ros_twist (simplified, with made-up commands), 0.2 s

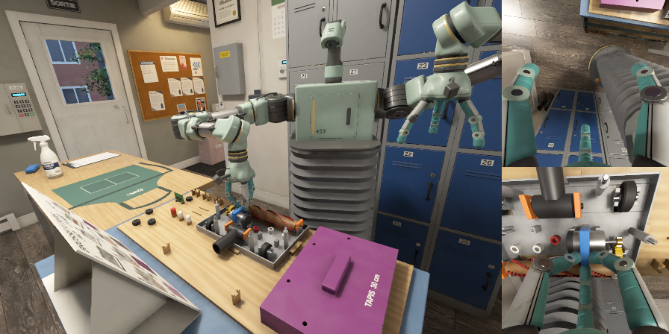R 378 -285 80, 5 3 -100, -84 -55 -6, 13, tips 0 -15 146, 13 6 146, -12 6 145. L 344 224 287, 0 0 -100, 21 -98 0, 142, tips 0 82 147, 71 -41 147, -71 -41 147. Base. Camera 1006 -72 445, -91 -25 -34, -24 97 -7

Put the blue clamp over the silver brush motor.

right_twist: {linear: {x: 0.000, y: 0.000, z: -0.004}, angular: {x: 0.00, y: 0.00, z: 0.00}}
right_gripper: {position: 0.001}
right_thumb: {thumb_x: 0.000, thumb_y: -0.035, thumb_z: 0.016}
right_index: {index_x: 0.037, index_y: 0.023, index_z: 0.020}
right_middle: {middle_x: -0.028, middle_y: 0.019, middle_z: 0.015}
left_twist: {linear: {x: 0.000, y: 0.000, z: 0.000}, angular: {x: 0.00, y: 0.00, z: 0.00}}
left_gripper: {position: 0.142}
left_thumb: {thumb_x: 0.000, thumb_y: 0.000, thumb_z: 0.000}
left_index: {index_x: 0.000, index_y: 0.000, index_z: 0.000}
left_middle: {middle_x: 0.000, middle_y: 0.000, middle_z: 0.000}
cmd_vel: {linear: {x: 0.000, y: 0.000}, angular: {z: 0.00}}
